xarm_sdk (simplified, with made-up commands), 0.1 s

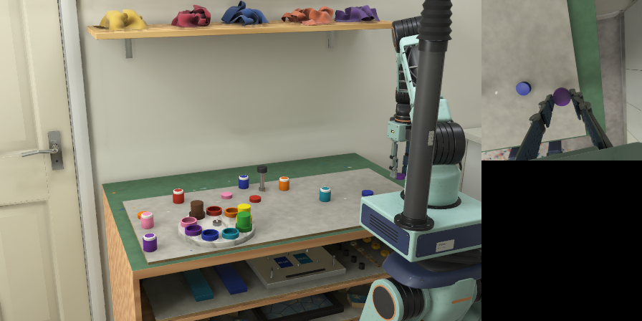R 495 -257 954, -1 0 -100, 8 -100 0, 40. Base. Camera -1017 913 1607, 89 -33 -32, -35 -94 0
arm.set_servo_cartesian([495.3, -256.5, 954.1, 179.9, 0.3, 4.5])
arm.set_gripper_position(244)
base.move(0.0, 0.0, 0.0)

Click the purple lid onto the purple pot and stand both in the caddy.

arm.set_servo_cartesian([495.3, -256.5, 954.0, 179.9, 0.3, 4.4])
arm.set_gripper_position(159)
base.move(0.0, 2.7, 0.0)
